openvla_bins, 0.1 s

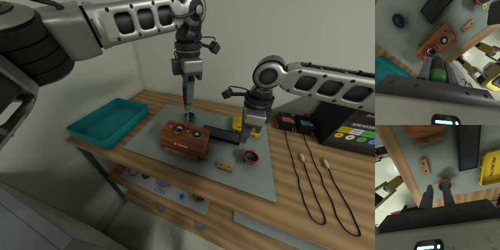R 189 38 422, 1 76 65, 36 -61 71, 22. L 3 -92 409, 1 76 65, 24 63 -74, 29. Base. Head 0 40. Camera 1295, 0 -77 -64

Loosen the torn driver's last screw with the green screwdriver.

128 128 128 128 128 128 52 128 128 128 129 93 99 0 128 128 128 128 128
